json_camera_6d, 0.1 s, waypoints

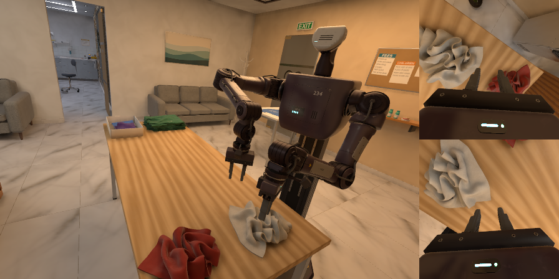R 112 157 849, -10 93 36, -98 -16 14, 38. L 178 240 654, -20 96 22, -52 9 -85, 38. Base. Camera 1423, 11 -93 -36
{"right": {"position": [0.112, 0.157, 0.849], "rotation": [-0.189, 0.340, -0.921, -0.977, -0.162, 0.140], "gripper": 0.038}, "left": {"position": [0.178, 0.240, 0.654], "rotation": [0.832, 0.282, -0.478, -0.519, 0.087, -0.851], "gripper": 0.038}, "base": [0.000, 0.000, 0.000]}

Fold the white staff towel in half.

{"right": {"position": [0.115, 0.223, 0.875], "rotation": [-0.189, 0.341, -0.921, -0.977, -0.163, 0.140], "gripper": 0.038}, "left": {"position": [0.181, 0.306, 0.679], "rotation": [0.827, 0.284, -0.485, -0.543, 0.177, -0.821], "gripper": 0.035}, "base": [0.000, 0.000, 0.000]}
